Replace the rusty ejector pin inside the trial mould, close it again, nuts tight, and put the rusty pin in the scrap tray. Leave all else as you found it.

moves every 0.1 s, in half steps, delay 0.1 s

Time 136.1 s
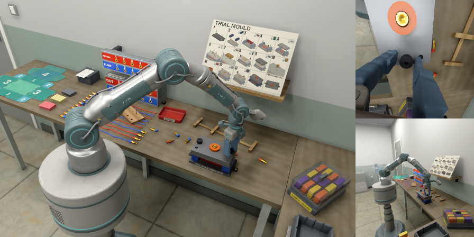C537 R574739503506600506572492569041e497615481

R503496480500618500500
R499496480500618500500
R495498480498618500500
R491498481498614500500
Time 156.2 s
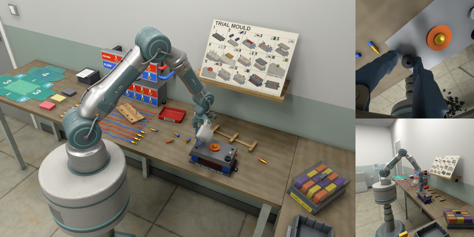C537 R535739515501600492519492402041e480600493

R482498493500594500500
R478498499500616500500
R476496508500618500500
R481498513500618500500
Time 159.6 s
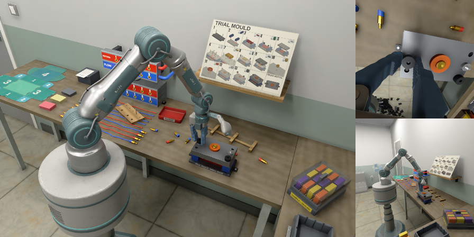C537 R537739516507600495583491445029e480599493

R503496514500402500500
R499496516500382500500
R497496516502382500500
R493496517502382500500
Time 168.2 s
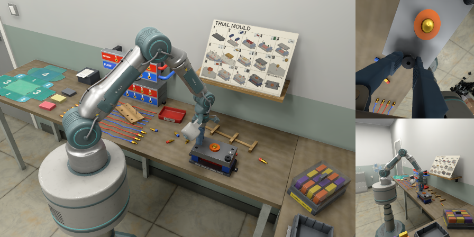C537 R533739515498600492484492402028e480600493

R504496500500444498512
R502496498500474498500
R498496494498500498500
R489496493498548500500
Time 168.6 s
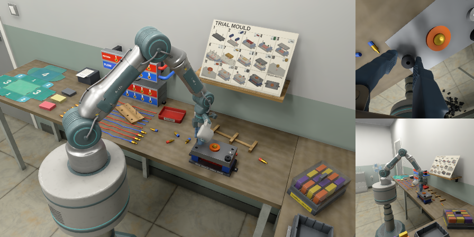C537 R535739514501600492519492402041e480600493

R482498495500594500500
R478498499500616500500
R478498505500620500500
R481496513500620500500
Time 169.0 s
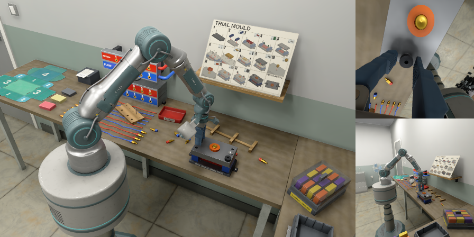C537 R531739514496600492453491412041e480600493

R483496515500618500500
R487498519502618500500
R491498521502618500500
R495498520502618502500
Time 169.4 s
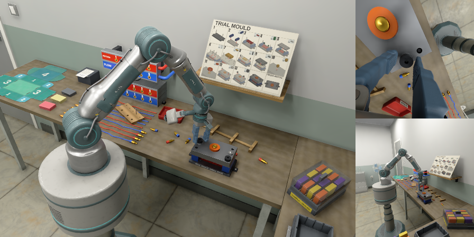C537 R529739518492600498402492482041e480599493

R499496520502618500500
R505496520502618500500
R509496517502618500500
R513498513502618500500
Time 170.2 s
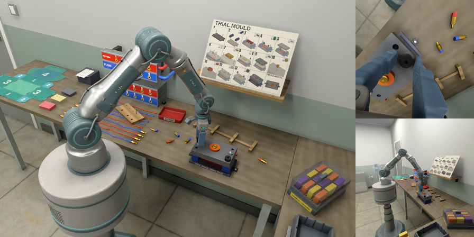C537 R534739524499600508503492600041e480600492

R518496493500618498500
R515498487500618498500
R511498483500618498500
R507496482500618498500
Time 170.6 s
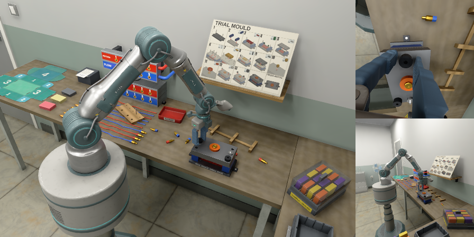C537 R538739522506600505579492561041e480599492

R503496480500620498500
R499498478498620500500
R495498478498614500500
R493498486498586500500
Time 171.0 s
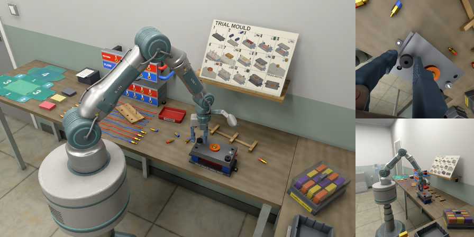C537 R539739518508600499599492488041e480599492

R490496495498554498477
R490496499498526500500
R490496501500508500500
R496496500
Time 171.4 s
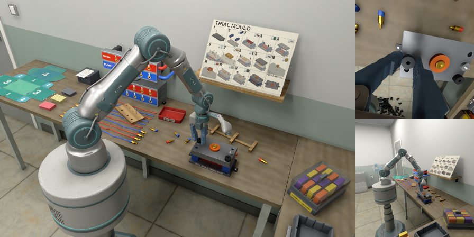C537 R537739516507600495583492445029e480599493

hold
hold
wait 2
R500496506500450500500
R501496512500402500500
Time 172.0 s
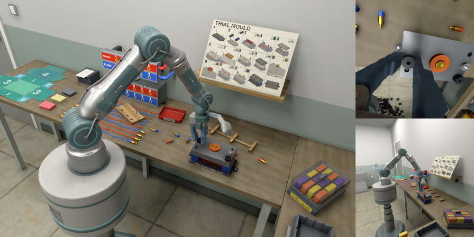C537 R537739516507600495583492445029e479599493

R499496516500382500500
R497496516500382500500
R493496515500382500500
R491496515502382500500
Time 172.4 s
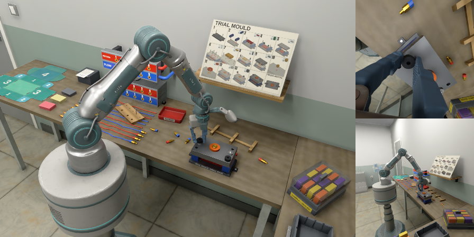C537 R538739519508600501597492521029e479599493

R487496513502380500500
R485496509500380500500
R482496507500382500500
R482496503500382500500
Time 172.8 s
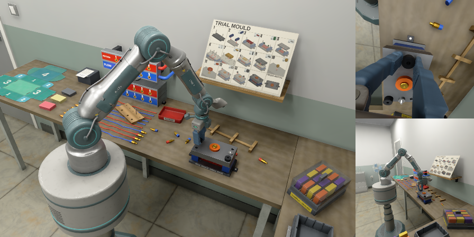C537 R536739522505600507554492584029e480599492

R482496499500380502500
R482496497500380500500
R483496493500382500500
R485496491500382500500
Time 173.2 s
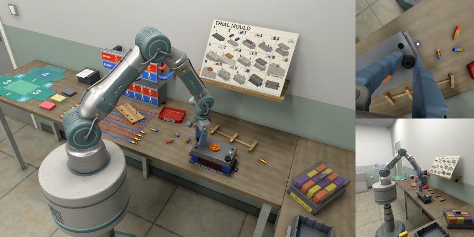C537 R532739522497600508459492591029e480599491

R487496489498380500500
R491496487498380500500
R495496486498382500500
R497496484498380500500
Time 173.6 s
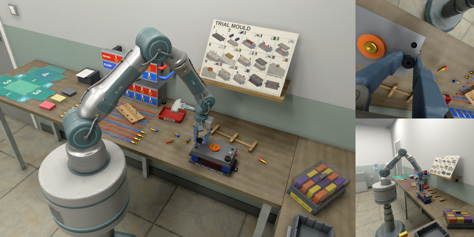C537 R530739519492600503404491526029e481600492

R501496486498380500500
R505496486498380498500
R507496489500380498500
R509496491500382498500
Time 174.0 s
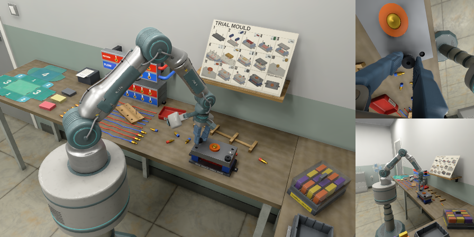C537 R531739516493600496420492441029e481600493

R512496495500382498500
R512496497498386498500
R510496499500412498500
R504496500500444498512
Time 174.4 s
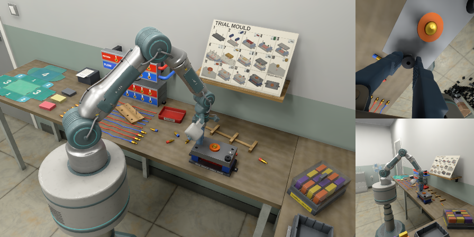C537 R534738515498600492493492401029e480600493

R502496498500472498500
R498496494500500498500
R489496493500550498500
R482498495500594500500
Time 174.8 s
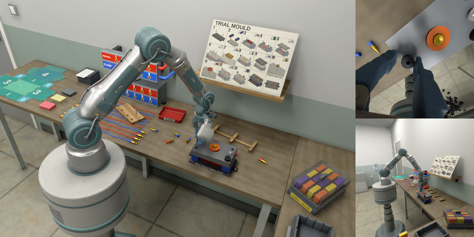C537 R535738515501600492519492402041e480599493

R478498499500614500500
R478498505500618500500
R481496511500620500500
R483496517500620500500
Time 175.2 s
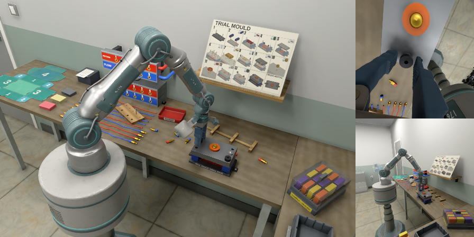C537 R531738514495600493443492418041e480599492

R487498519502618502500
R491498521502618502500
R497498520502618500500
R499496520500618500500
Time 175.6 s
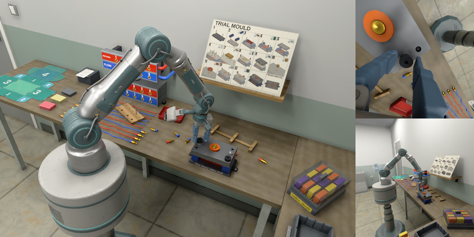C537 R529738518492600498402491482041e480599492

R503496520502618500500
R509496517502618500500
R513498513502618500500
R517498511500618498500
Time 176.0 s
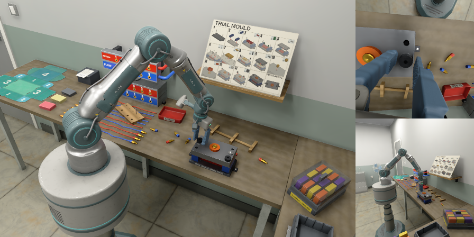C537 R530738522494600506432492573041e480599492

R518498505500618498500
R518496501502618498500
R518496495502618500500
R518496493500618500500
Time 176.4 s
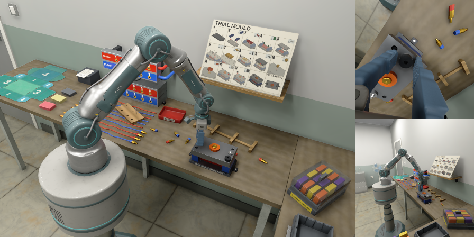C537 R535738524501600508514492599041e480599492

R515498489500618498500
R511498485500618498500
R507496480500618498500
R505496478498618500500
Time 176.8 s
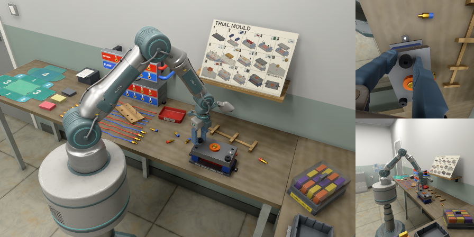C537 R538738521507600505585492552041e480599492

R499498478498620500500
R495498480498614500500
R491496487498586498500
R489496493498556498477
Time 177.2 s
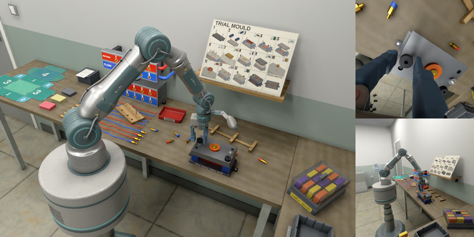C537 R539738517508600498597492477041e480599492

R490498499500526500500
R492498503500508500500
hold
R498496500
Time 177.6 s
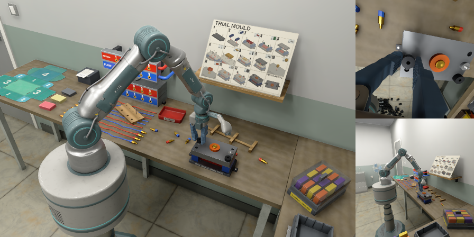C537 R537738516507600495583492444029e479599493

hold
hold
R498496500
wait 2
R500496506500452500500
R503496512500404500500
R499496516500386500500
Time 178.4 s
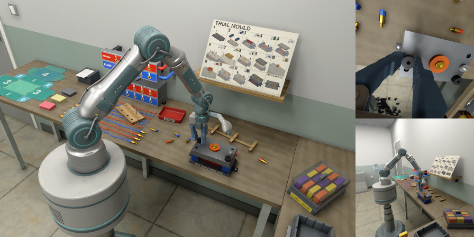C537 R537738517508600496589491456029e479599493

R497496516500386500500
R493496515500386500500
R491496515502386500500
R487496513502386502500
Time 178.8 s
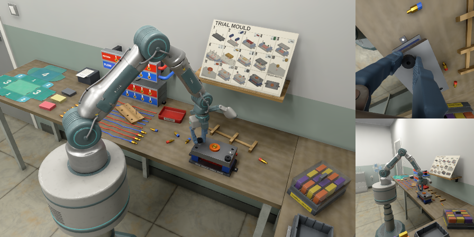C537 R538738520508600503592492539029e479598492

R485496511500386500500
R484496507500386500500
R482496505500386500500
R482496501500386502500
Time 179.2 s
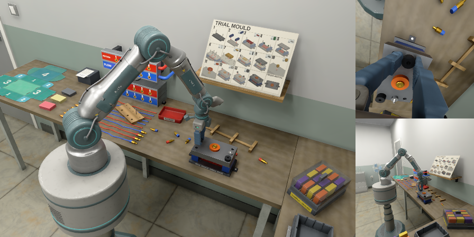C537 R536738522504600507541492591029e479599492

R482496499500386502500
R484496495500384500500
R483496493500384500500
R487496489500386500500
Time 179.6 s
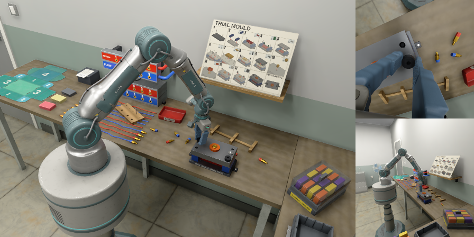C537 R532738522496600507449492585029e480599491

R489496489498386500500
R493496486498386500500
R495496484498386500500
R499496484498386500500
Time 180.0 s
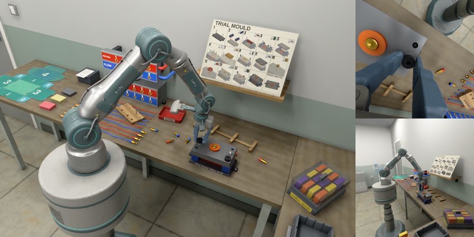C537 R530738519492600502402492518029e480600492

R501496486498384500500
R505498486500384500500
R507496489500394498500
R504494494498434498500
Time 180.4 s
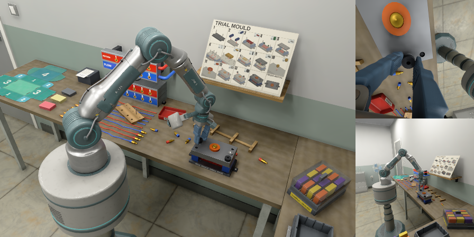C537 R531738516493600495423491437029e480600493

R500492498498476498500
hold
hold
R498496498
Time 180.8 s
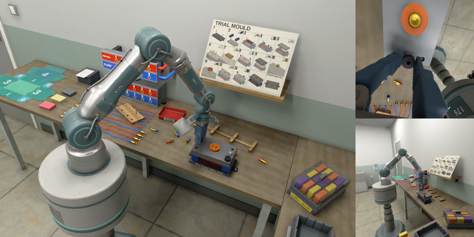C537 R532738515495600493445491417029e480599493

hold
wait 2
R495484492500510500500
R493472482500520500500
R490478471500532500500
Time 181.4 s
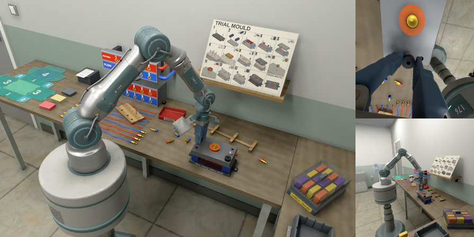C537 R532736514495600493440491420029e479599492

R488492465500540500500
R490500465500544500500
R492506466500542500500
R493520478500536500500
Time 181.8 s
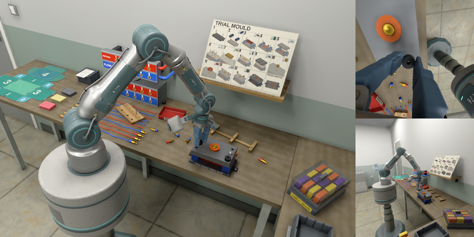C537 R530735507493600495420492441029e478596488

R493530490500528500500
R496528496500516500500
R498518498
R498508500
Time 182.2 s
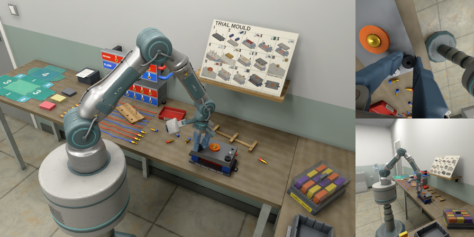C537 R529741505492600496411491456029e481598487

hold
hold
hold
R494498498500500500510
R492498497500500500509
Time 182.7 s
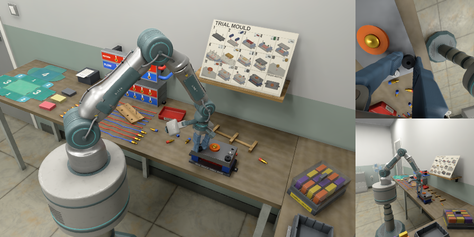C537 R529741505492600496411491456029e482599487

hold
hold
hold
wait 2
R498474500
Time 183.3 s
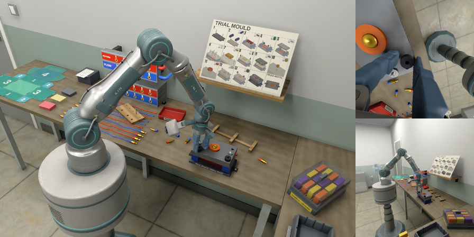C537 R529741505492600496411491456038e482599487

R496452498500504500504
R494448496500524502500
R494458494501548508500
R493466490499572518500
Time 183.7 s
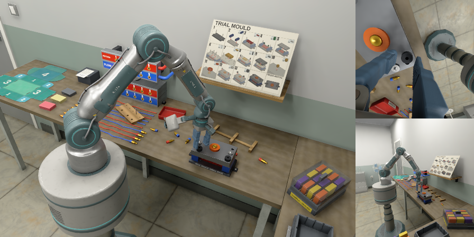C537 R528734504491600497408491463042e478595485

R491470487498590526500
R489478485494596532500
R489484485492594537500
R489494487493592543500
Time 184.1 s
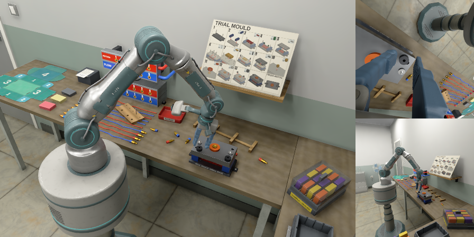C537 R527728502474597505406474523042e481596480

R489500487495588546500
R491506487495584548500
R493508486494582553500
R495510488494580557500
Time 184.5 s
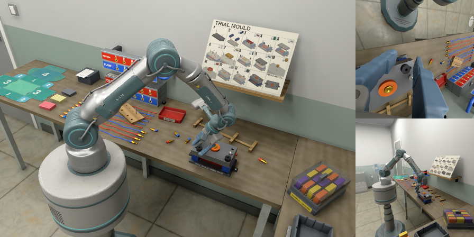C537 R526728499455586523446453570042e491604472

R497512488496576558500
R499514488496574560500
R501516490496572562500
R503516490496568564500
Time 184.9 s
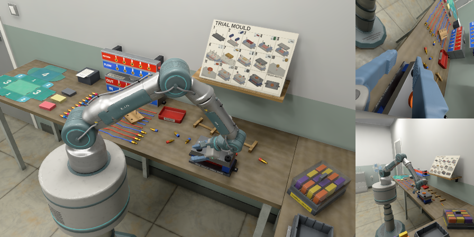C537 R526731497443562554526450583042e501617461

R505516490498564566500
R509516489501562568500
R511518487501560572500
R511518487503558574500
